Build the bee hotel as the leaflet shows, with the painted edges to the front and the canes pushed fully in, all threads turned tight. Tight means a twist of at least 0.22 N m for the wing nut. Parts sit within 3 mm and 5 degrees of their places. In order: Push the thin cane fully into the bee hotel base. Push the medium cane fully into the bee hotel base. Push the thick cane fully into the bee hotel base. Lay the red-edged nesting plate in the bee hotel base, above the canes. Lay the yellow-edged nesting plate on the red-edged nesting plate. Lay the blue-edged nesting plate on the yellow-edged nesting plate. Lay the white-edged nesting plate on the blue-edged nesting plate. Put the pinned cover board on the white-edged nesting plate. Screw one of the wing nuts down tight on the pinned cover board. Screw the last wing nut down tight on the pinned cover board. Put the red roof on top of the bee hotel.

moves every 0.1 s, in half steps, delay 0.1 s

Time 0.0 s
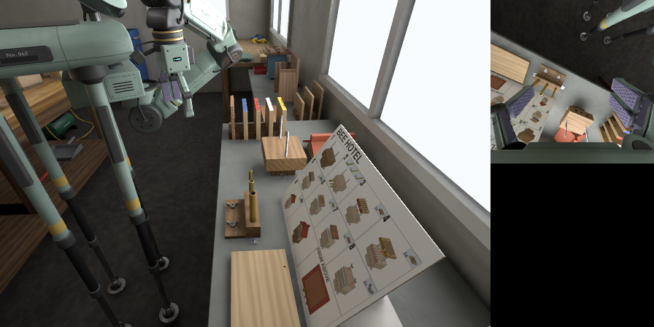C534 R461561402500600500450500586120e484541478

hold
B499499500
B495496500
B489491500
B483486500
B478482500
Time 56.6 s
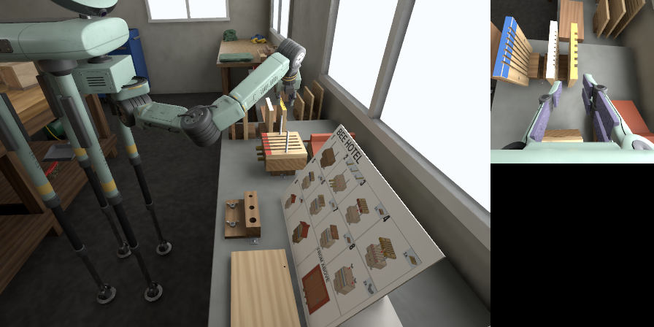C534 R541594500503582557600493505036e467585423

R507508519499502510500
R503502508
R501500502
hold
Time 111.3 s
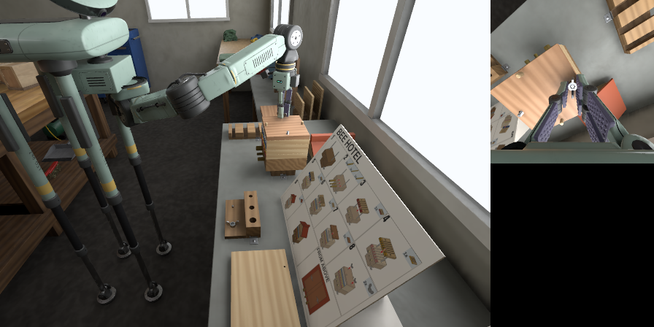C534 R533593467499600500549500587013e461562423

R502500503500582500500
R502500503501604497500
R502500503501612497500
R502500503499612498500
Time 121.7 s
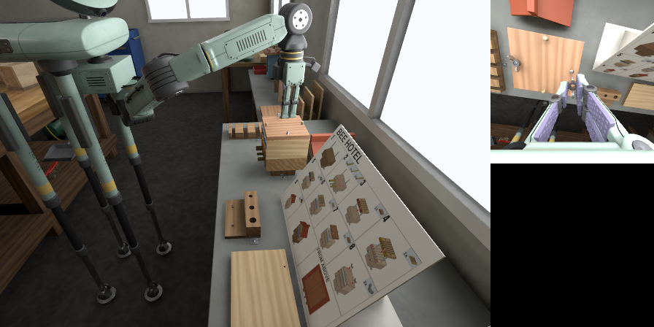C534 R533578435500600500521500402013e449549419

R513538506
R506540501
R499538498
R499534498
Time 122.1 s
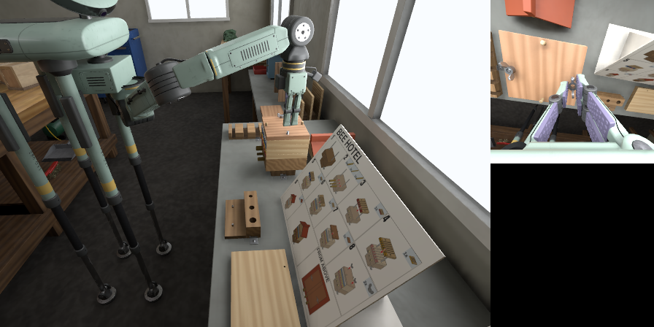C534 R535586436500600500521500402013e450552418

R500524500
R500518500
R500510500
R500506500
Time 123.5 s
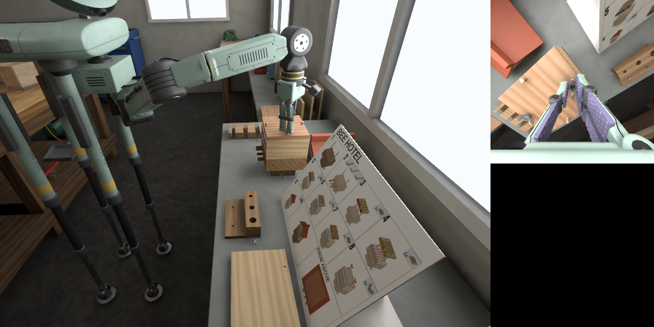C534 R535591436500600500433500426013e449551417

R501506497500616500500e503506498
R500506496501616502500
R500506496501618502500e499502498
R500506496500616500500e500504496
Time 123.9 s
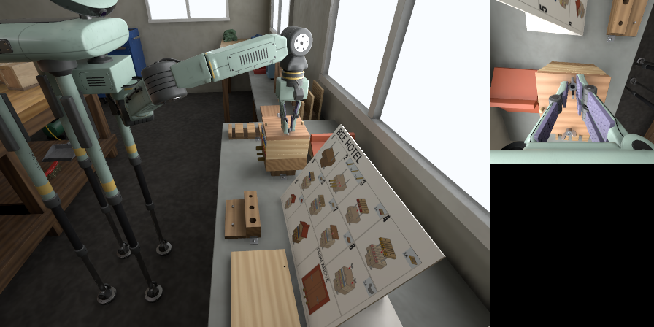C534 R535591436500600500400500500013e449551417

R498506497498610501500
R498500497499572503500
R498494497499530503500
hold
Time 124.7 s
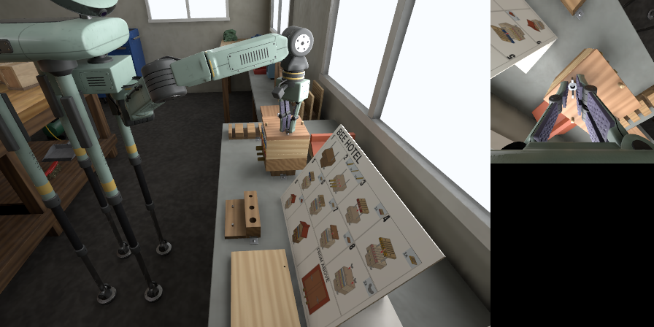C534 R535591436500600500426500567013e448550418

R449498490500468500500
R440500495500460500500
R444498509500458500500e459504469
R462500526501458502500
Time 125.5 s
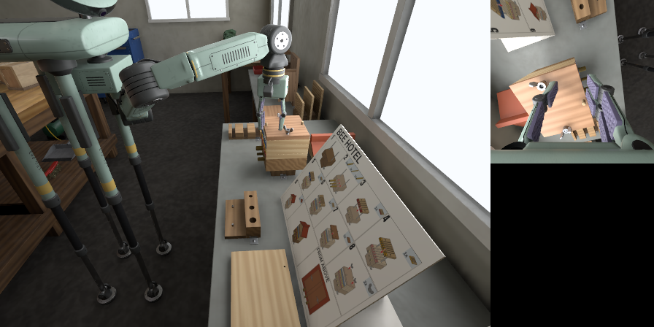C534 R522590440500600499403500524050e439550411

R547502492500460500500
R543500471500460500500
R534500453502460499500
R513502442501460497500
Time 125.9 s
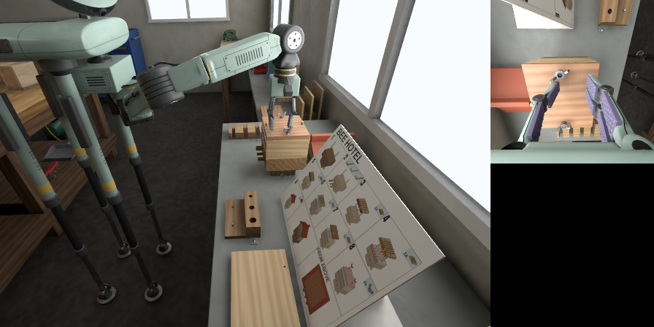C534 R530590440499600500400499493049e447553415

R494500438499458498500
R475500449499458498500
R463500467500460500500
R458500489498460501500
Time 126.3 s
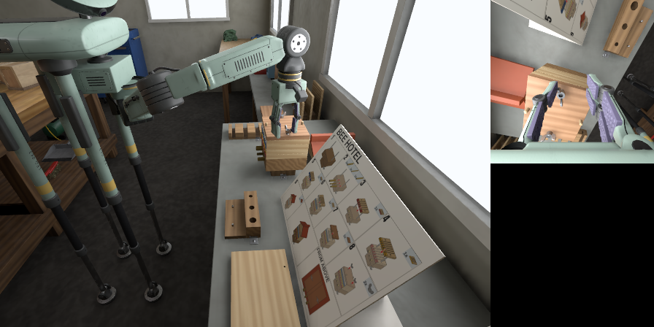C534 R530591428500600500407500464051e445556412

R460498508498458501500
R475500528500458500500
R494500539501460502500
R519500538501458502500
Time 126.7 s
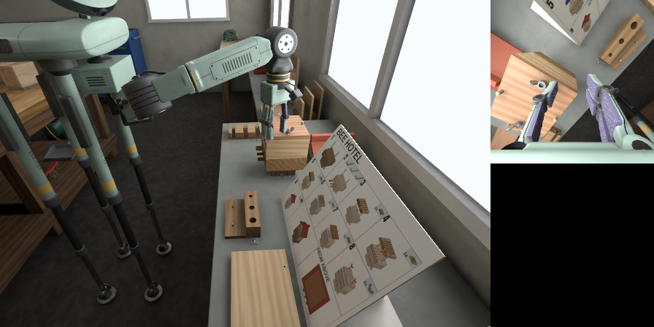C534 R523590429500600499421500438050e439556407

R539500532500458500500
R553500514500458500500
R559500496500460500500
R552502474502460499500
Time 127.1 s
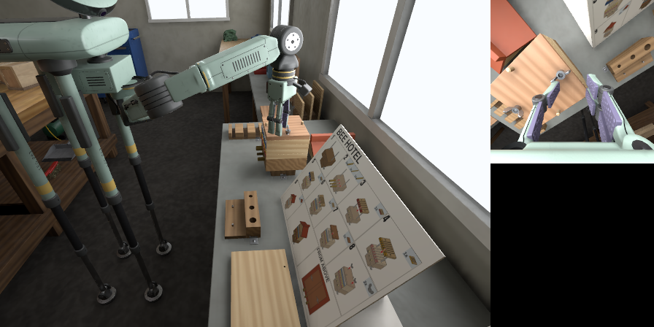C534 R529590435500600499444499417049e447557412

R540502455501460497500
R519500448499460498500
R498500449499460498500
R480500461499460498500
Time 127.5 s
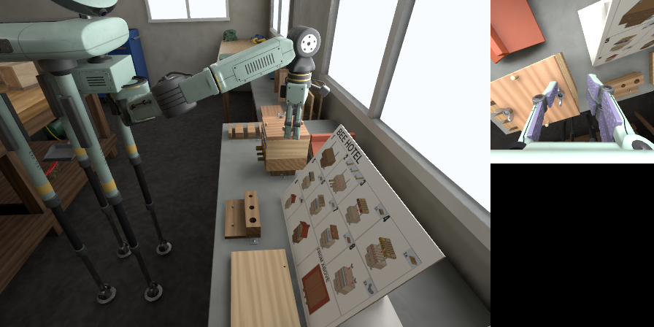C534 R538591428500600500471500404051e453559416

R465500475499458498500
R463498502500458500500
R470500524498460501500
R486500542498460501500
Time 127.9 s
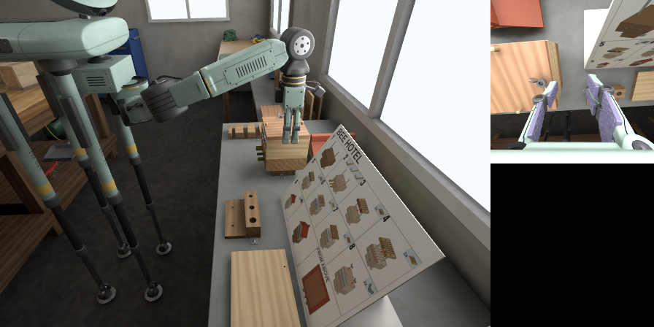C534 R532590422501600500500500400050e448560411

R503500550500458500500
R525500548501458502500
R545500540501458502500
R557500523500460500500
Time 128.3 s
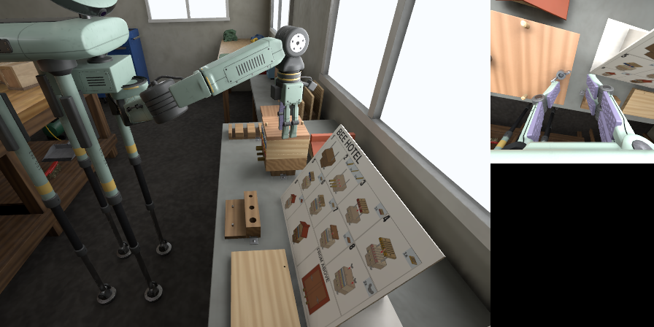C534 R532590431500600499530499405049e449561412

R561500504502460499500
R549500481502460499500
R534500464499460498500
R514500458499460498500
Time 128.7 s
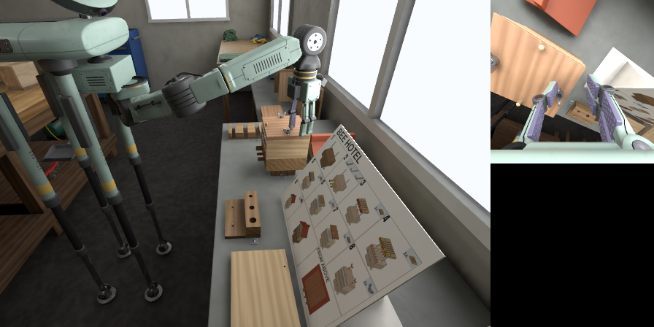C534 R543590433500600500557501418051e460561422

R493500462499460498500
R472500475499458498500
R461500491500458500500
R459500517500458500500
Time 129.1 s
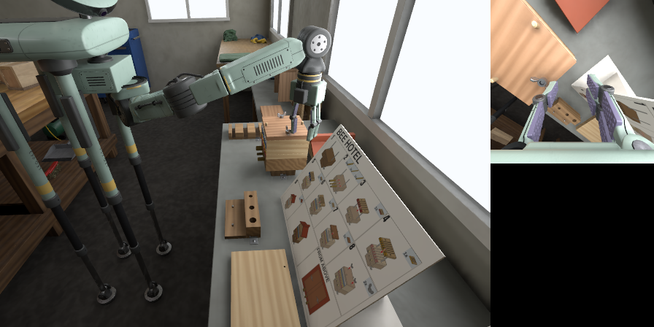C534 R543591426501600500579499438050e459561420

R464500537500458500500
R481500552500458500500e487488494
R501500558501460502500e507486515
R523500554501460502500
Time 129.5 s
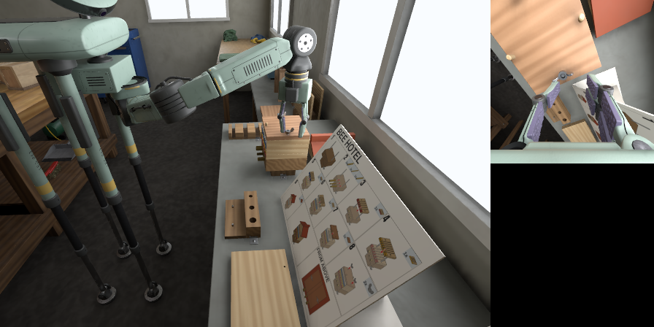C534 R536591432501600500594499465049e453561415

R539500546501458502500
R547500525500458500500
R548500505500460500500
R539500483500460500500
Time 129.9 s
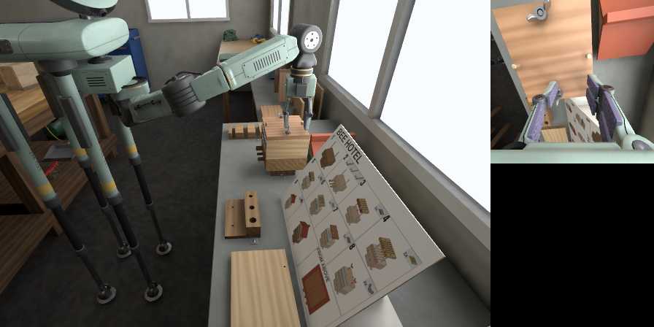C534 R543590441500600500600500495051e460561423

R523502469500460500500
R498500463499460498500
R478500464499460498500
R458500479499458498500
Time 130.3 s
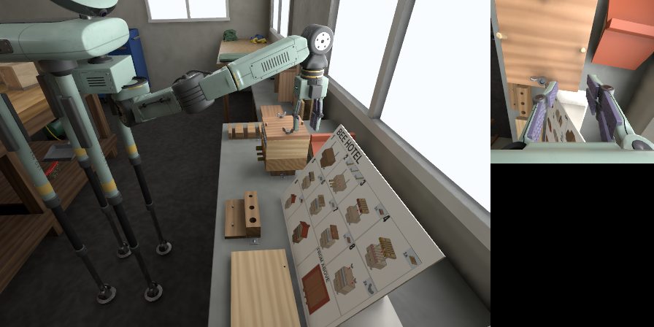C534 R548591436500600500597500524050e464561427

R450500499500458500500
R446500520500458500500
R454498539501458502500
R474498552501460502500e487486494
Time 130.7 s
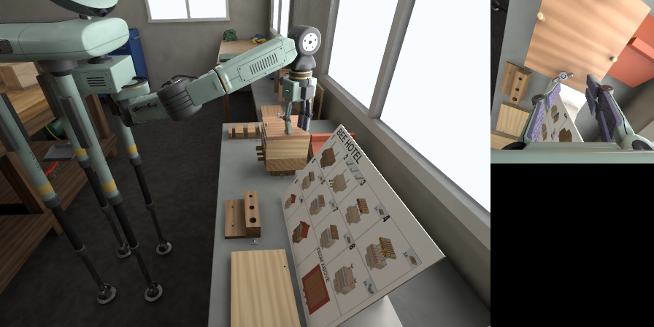C534 R539591435501600500585499552049e455562417

R490498556501462502500e498480508
R497500521501476502500
R500502481
R499502458500500500500
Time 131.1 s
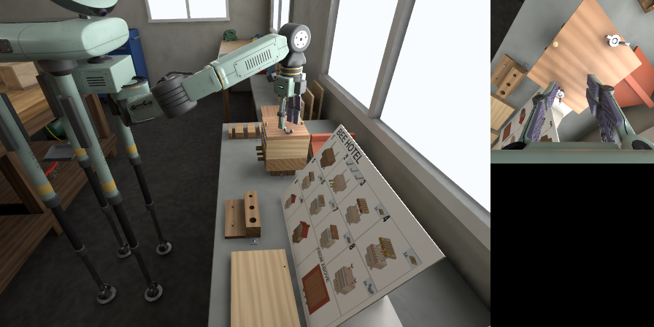C534 R535590443500600500569500572050e454559417

R497500457
R497500473
hold
hold
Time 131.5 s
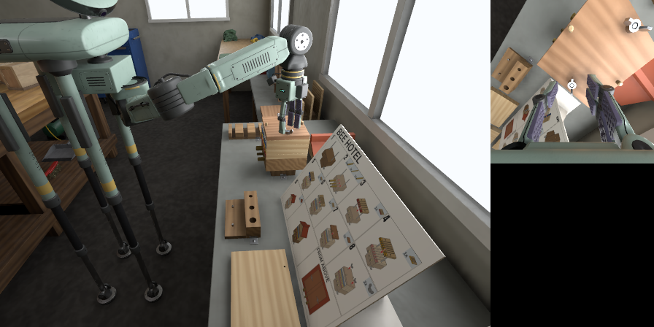C534 R534591436500600500569500572050e452560415

hold
R500506500500500500486
R502510499500500500480
R502510499
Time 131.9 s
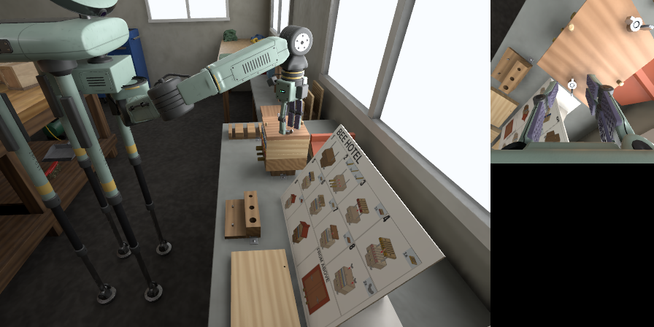C534 R535591436500600500569500572046e452560415

R501506502
hold
R500502500
R500500500500500500470
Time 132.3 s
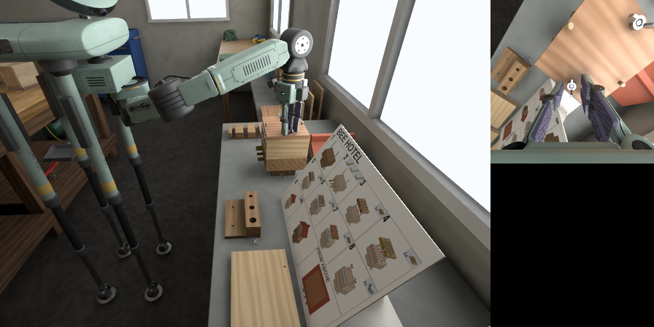C534 R535593436500600500569500572030e452561414

R500500500
hold
hold
hold
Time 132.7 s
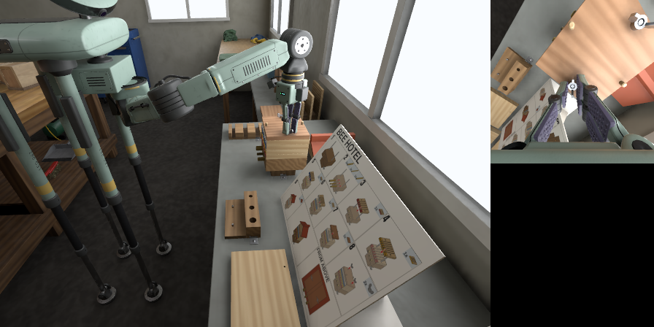C534 R535593436500600500570500572014e452561414

hold
hold
hold
R501500502500506500500
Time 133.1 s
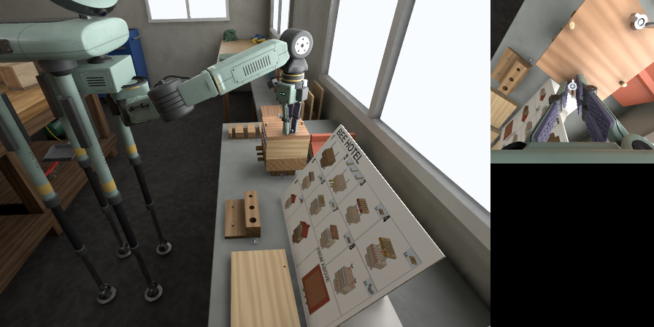C534 R535593435500600500570500572013e452561414

R501500502500542500500
R501500502500582500500
R502500503500604500500
R504500502500612500500
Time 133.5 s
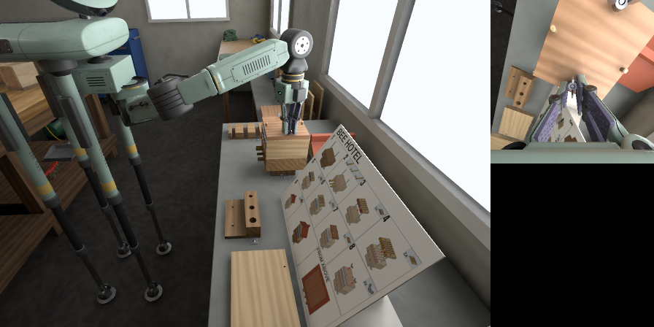C534 R535593435500600500592500540013e452560414

R504500502500610500500
R503500501499610498500
R503500501499612498500
R503498501499604498500
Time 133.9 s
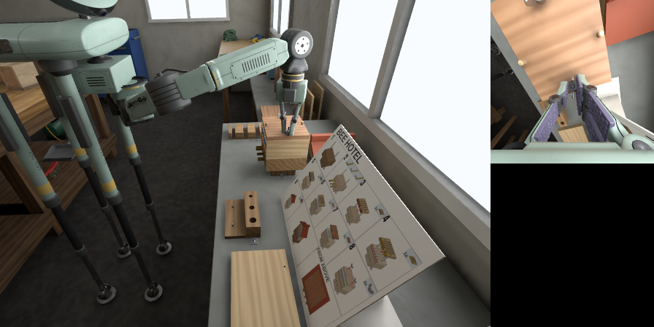C534 R534593436499600500593501463013e451557415

R504498500499582498500
R504498500499562498500
R504498500501550497500
R504498500501546497500
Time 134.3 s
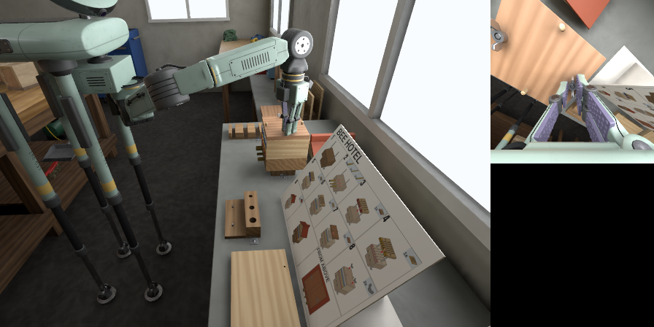C534 R534593436499600500559501420013e450555416

R504498500499544498500
R504498500499544498500
R503498498499546498500
R503498498499544498500
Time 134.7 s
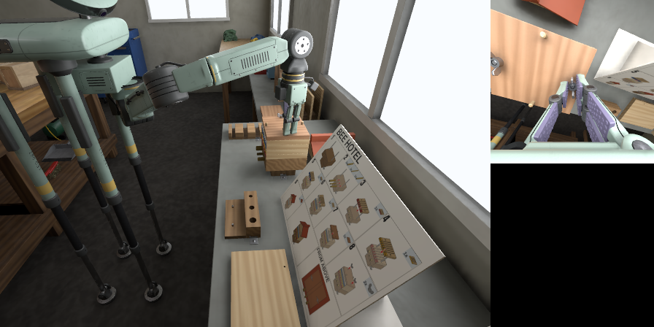C534 R535593436499600500532500405013e449553416

R503498498499534498500
R502498499499524498500
R502498499499518498500
R503498498499516498500
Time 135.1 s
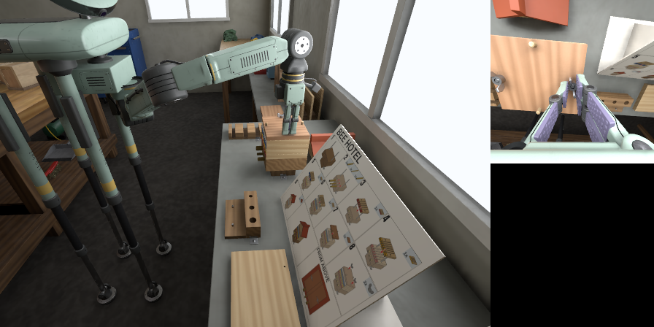C534 R535593436499600500511500401013e449552417

R503498498499516498500
R503498498499518498500
R502498499499518498500
R502498499499518498500
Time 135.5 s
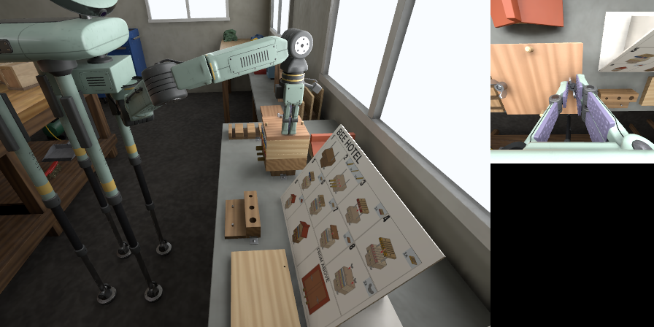C534 R535593436499600500501500400013e449551417

R502498499499516498500
R500500500500496500500
R500500500500490500500
hold
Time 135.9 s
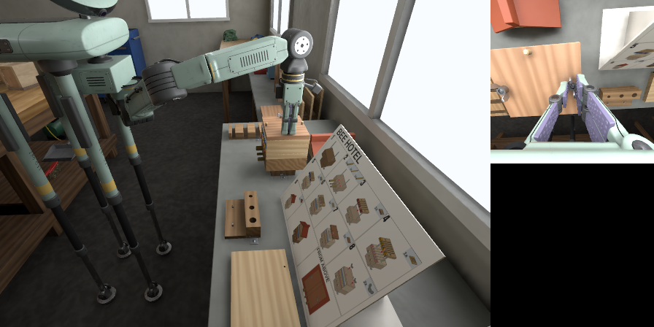C534 R535593436499600500498500400013e449551417

hold
hold
R500500500500498500519
hold
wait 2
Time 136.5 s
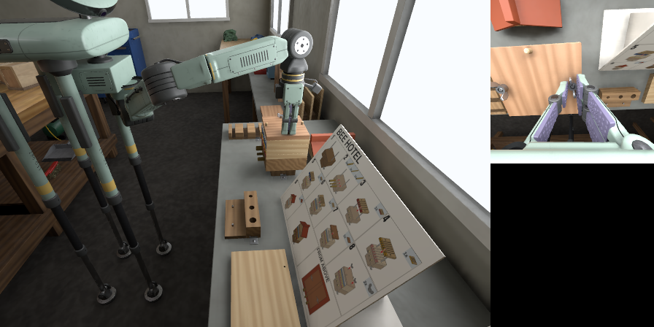C534 R535593436499600500499500400017e449551417

hold
hold
R500490500
R500468500
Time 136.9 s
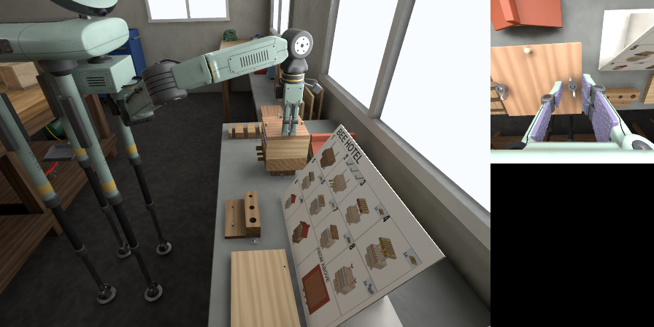C534 R535593436499600500499500400032e449551417

R509452506501500497510
R527454521499500491500
R552468541499498484500
R581484560498496475500e541516528
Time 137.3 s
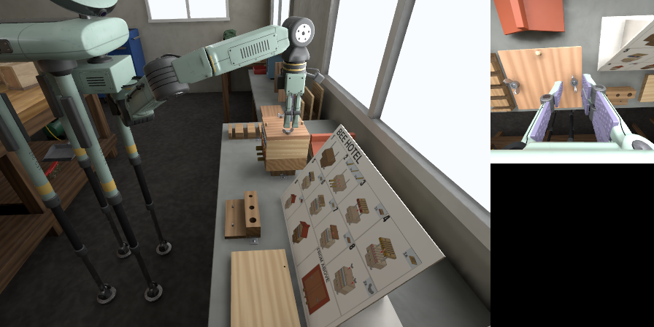C534 R537585438502600500499500400036e450549420

R599504575499496468500e548532527
R606526582499496465500e550548523
R602544580499496465500e544548517
R595562572500496467500
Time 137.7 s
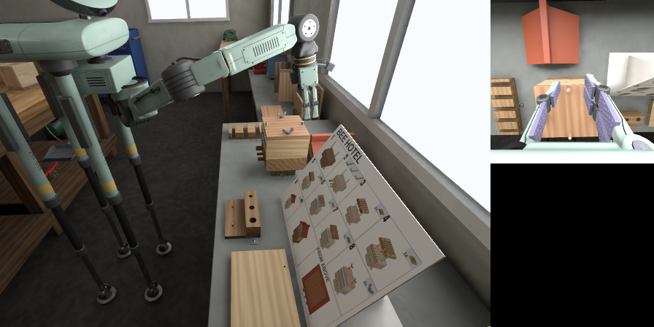C534 R556585453522598500502500400042e460554427

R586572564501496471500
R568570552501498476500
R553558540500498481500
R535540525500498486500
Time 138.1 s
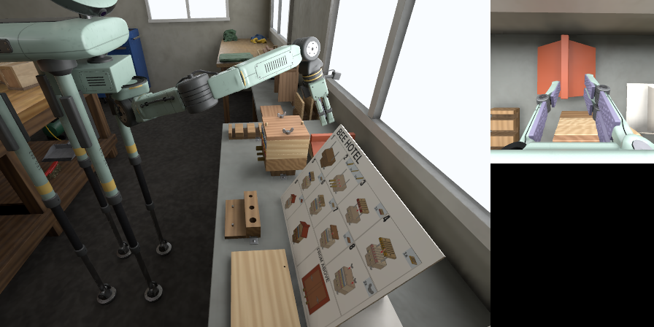C534 R573598466541591501504500400042e467563430

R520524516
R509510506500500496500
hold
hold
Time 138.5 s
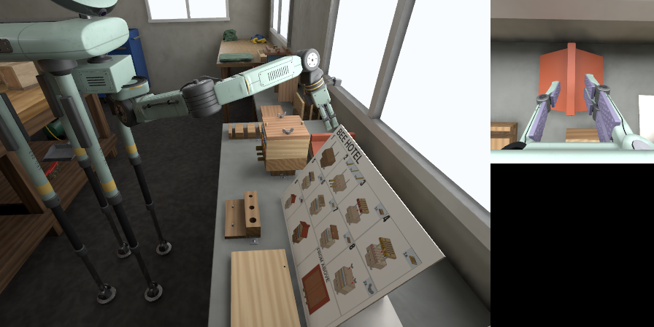C534 R578604470546589502505499400042e469566431

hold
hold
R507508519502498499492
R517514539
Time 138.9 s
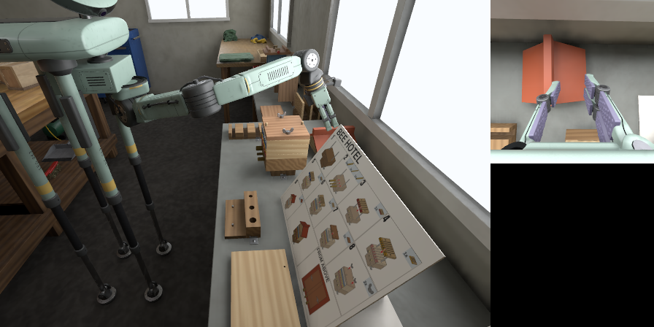C534 R578604470547588502505499400042e469566431

R526524557501498502500
R529528557500496500500
R528538541
R526544519
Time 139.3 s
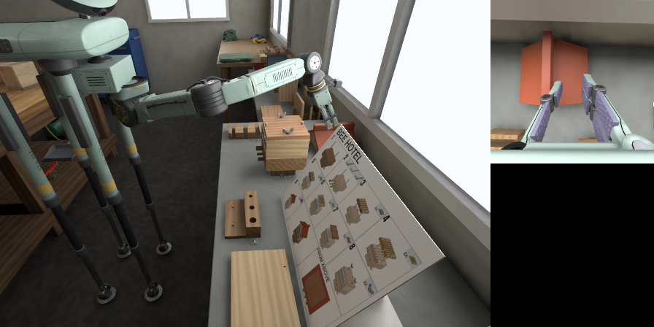C534 R583609481546588503507500400034e474569439

R522542505
R515530502502500499500
R507516500
hold
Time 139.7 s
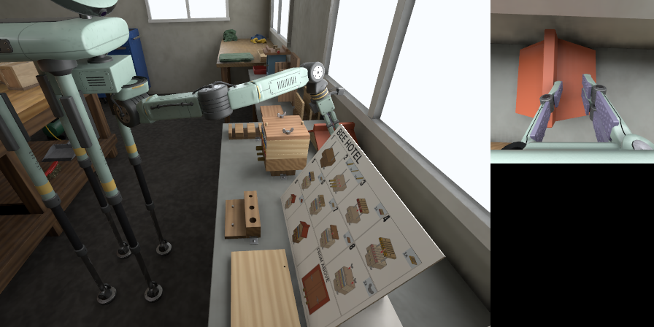C534 R587617483547588504508500400034e477574443

hold
R500498500500500500466
hold
R500500500
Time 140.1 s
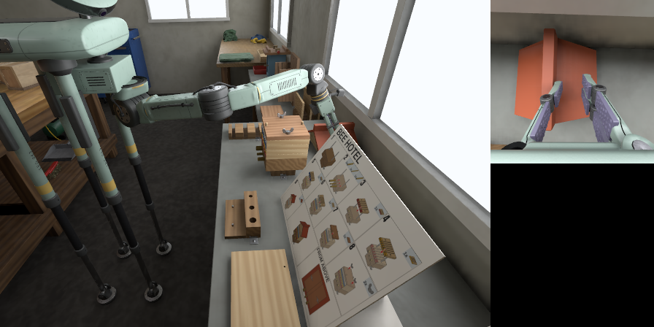C534 R588617483547588504508501400032e477574443

hold
hold
hold
hold
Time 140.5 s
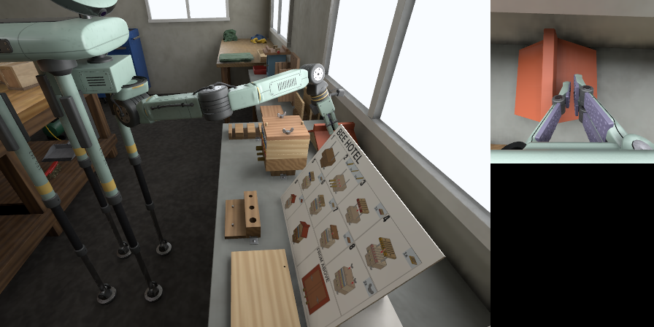C534 R588617483547588504508501400001e477574443

hold
hold
hold
R500500500500500500534
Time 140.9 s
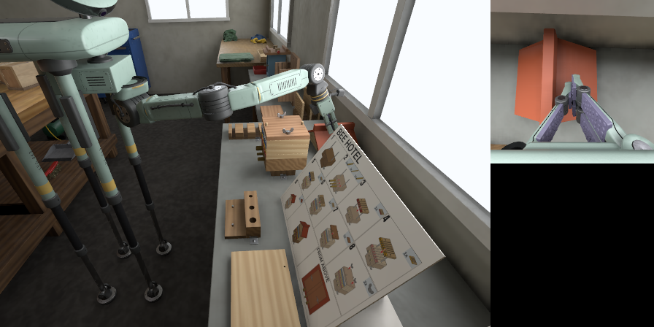C534 R588617483547588504508501400000e477574443

hold
hold
hold
hold
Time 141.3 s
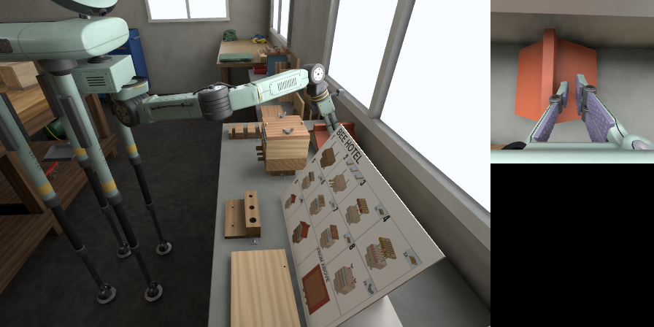C534 R588617483547588504508501400016e477574443

hold
hold
hold
R494488499
R486470500
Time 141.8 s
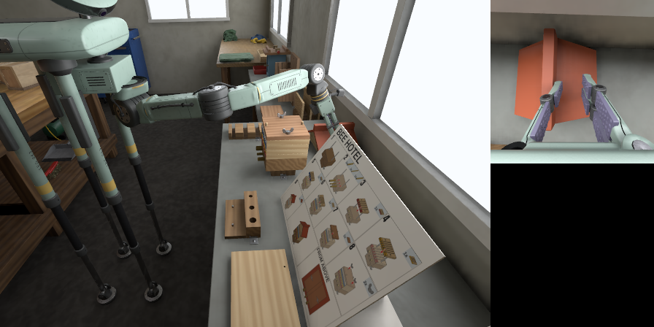C534 R588617483547588504508501400034e477574443

R480448498500500500508
R477434498
R482438497
R488454500
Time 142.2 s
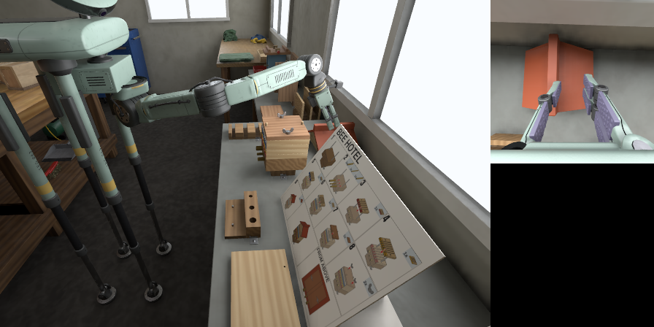C534 R584608483547588504508501400042e475569441

R493480500
R496506500
R497516499
R497512499
